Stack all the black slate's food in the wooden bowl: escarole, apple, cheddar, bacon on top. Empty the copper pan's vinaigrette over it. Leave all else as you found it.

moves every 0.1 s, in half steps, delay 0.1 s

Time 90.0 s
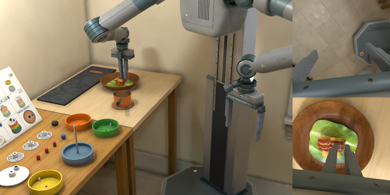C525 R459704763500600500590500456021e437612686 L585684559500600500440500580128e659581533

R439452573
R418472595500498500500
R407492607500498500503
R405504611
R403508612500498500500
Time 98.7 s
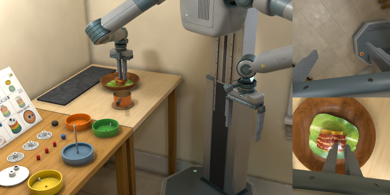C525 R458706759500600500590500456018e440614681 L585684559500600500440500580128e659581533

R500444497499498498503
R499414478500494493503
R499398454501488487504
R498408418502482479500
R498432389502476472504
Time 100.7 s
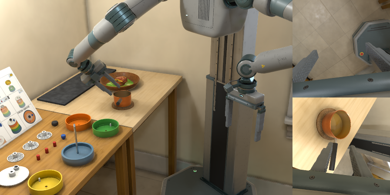C525 R454691676562572530573433512045e471588629 L585684559500600500440500580128e659581533

hold
hold
hold
R501500502500500500500
hold
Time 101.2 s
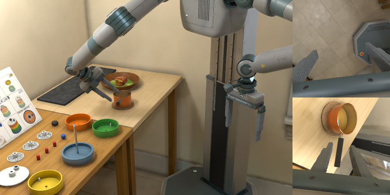C525 R454695674563572530572432513045e471591630 L586684559500600500440500580128e659581533

hold
R510512507499498491500
R522526514497496482500
R537544521497496475500
R545552525497496475500
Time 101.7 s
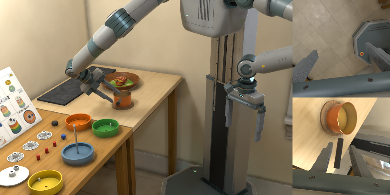C525 R457698675567567531566427515045e469595632 L586684559500600500440500580128e659581533

R549550524499496481500
R545542522
R535528515
Re501508502
hold
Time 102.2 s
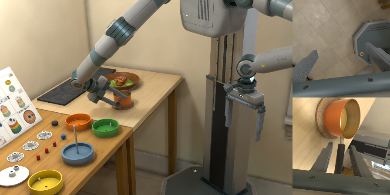C525 R465706679572561532560421516045e470603635 L586684559500600500440500580128e659581533

R501500504500500500460
R500498503500500500460
R500498503500500500463
hold
hold
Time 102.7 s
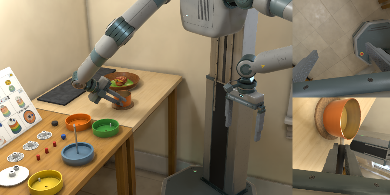C525 R465706679572561532560421516017e469603635 L585684559500600500440500580128e659581533

hold
hold
hold
hold
hold
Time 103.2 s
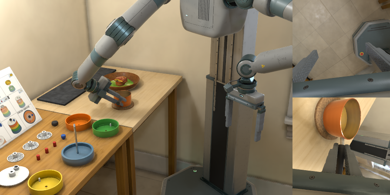C525 R465706679572561532560421516017e469603635 L586684559500600500440500580128e659581533

R500470503
R500444503498502501500
R496416512501504502500
R494404526504510502500e495440482
R487412551507520503500e471450504
R478430577508530504500e445464529
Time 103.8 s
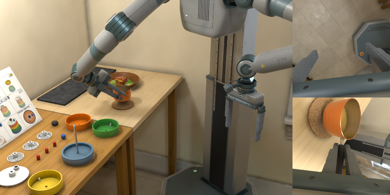C525 R464695681572563529561422514017e469593632 L586684558500600500440500580128e659581533

R473456600511538505500e423484554
R468476614512542506500e413502574
R468488621512546506500e409514589
R466494622513546508500e410518598
R467496624514546510500e411520607
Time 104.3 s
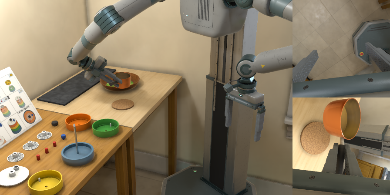C525 R458688700575564513565425493017e452592646 L585684559500600500440500580128e659581533

R466496625516546508500e418516609
R466496625516546508500
R464496623514548510500
R463496624513546508500
R463496624513548508500
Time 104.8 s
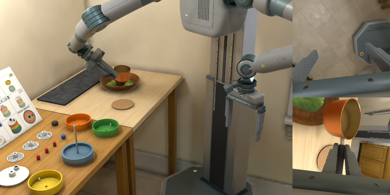C525 R452688723572569494563431466017e437595669 L585684559500600500440500580128e659581533

R461496625513546508500e443510641
R463496624513548508500
R460496624512546511500
R463498624511546509500
R462498623511546509500
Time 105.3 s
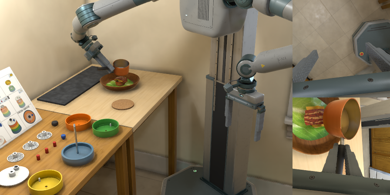C525 R444688747563574478552438442017e427597696 L585684559500600500440500580128e659581533

R464496619513546508500e483502642
R468494604512540506500e489496623
R476496583509530506500
R485496552507518503500
R494496526504510502500
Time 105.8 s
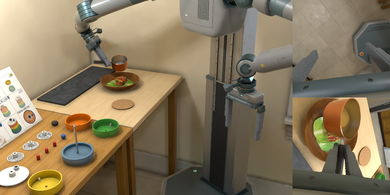C525 R437688768552579467537444426017e425597719 L585683559500600500440500580128e659581533

hold
hold
R503494500500500497500
hold
hold
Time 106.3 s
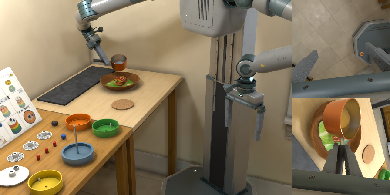C525 R436688770550580466535445424017e425597720 L585684559500600500440500580128e658581533

R501496502509500499500
R501498502519500499500
R502500499532500500500
R502500499540500501500
R503498500547500501500
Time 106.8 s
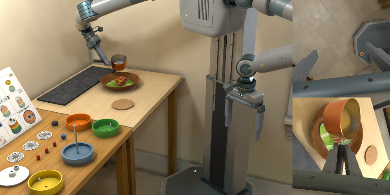C525 R436688770550583474535453419017e426597712 L585683559500600500440500580128e659581533

R503498500551500503500
R503502500551500503500e525520389
R502506499551500503500
R502506499546500502500
R502508499539500500500
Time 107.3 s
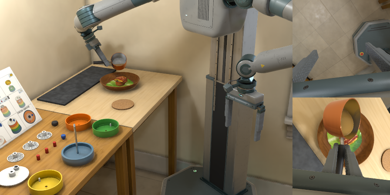C525 R436689770547588503536483408017e430601691 L585684559500600500440500580128e659581533

R503506500533500501500
R503506500530500501500
R502506499527500500500
R502504499527500500500
R502502499527500500500
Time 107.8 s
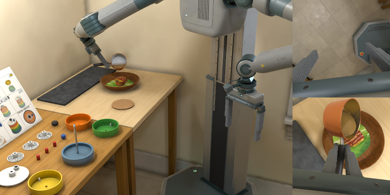C525 R436691769546586522536504407017e437607680 L585684559500600500440500580128e659581533

R502500499527500500500
R503498498527500500500
R503498498527500500500
R502498496527500500500
R500498497529500499500e538528461
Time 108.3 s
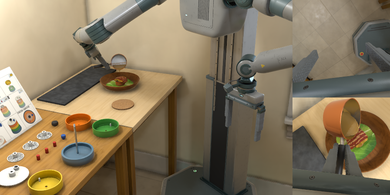C525 R436692769545581537536521409017e444613671 L585684559500600500440500580128e659581533

R500498497527500500500
R502500496527500500500
R503500498528500502500
R503498498528500502500
R502496496527498500500
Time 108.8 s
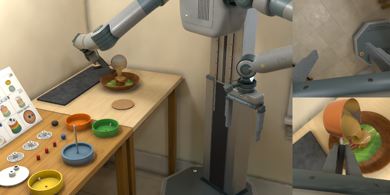C525 R437692768544574551535538414017e451619665 L585684559500600500440500580128e659581533

R500494497527498500500
R500494497529500499500
R502494496530500501500
R501494494533500501500
R501494492536498502500
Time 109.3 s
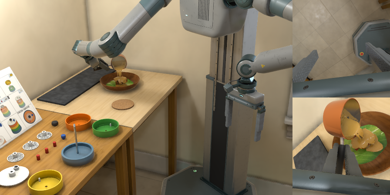C525 R437692767543562566535555424017e460626661 L585684559500600500440500580128e659581533

R503494490538500502500
R503494490538500502500
R503496490540500501500e547542501
R503496490540498501500
R501496492540498501500
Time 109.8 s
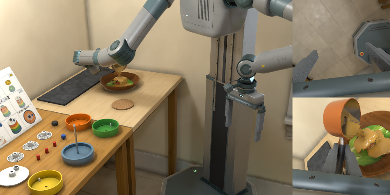C525 R437691765543546578534572439017e470635660 L585684559500600500440500580128e659581533

R501496492538500502500
R501498492533500501500
R503498493527500500500
R503498498517500500500
hold
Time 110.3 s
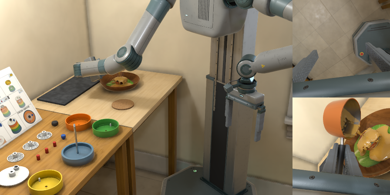C525 R437691763542527587533584458017e476642663 L585684559500600500440500580128e659581533

R501498502
hold
hold
hold
hold
